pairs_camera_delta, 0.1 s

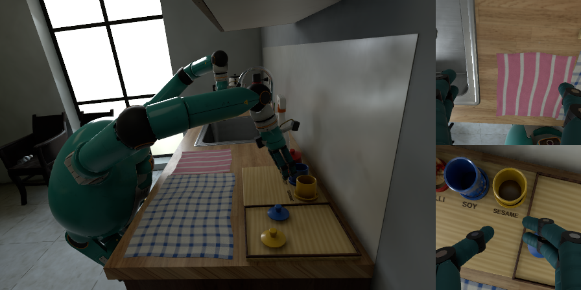R 194 73 692, 40 83 39, 19 34 -92, 36, tips 0 -27 145, 12 26 146, -12 26 147. L 32 -146 1073, 11 92 37, -7 37 -92, 126, tips 0 75 145, 12 -74 147, -12 -74 147. Base. Camera 456, -11 -92 -37

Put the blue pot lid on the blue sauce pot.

R: position x=-19 y=+33 z=-35 rotation rx=+0.0 ry=+0.0 rz=+0.7 thumb thumb_x=+0 thumb_y=+0 thumb_z=+0 index index_x=+0 index_y=+0 index_z=+0 middle middle_x=+0 middle_y=+0 middle_z=-1 | L: position x=+0 y=+0 z=+0 | base forward=+0 left=+0 turn_left=+0.0
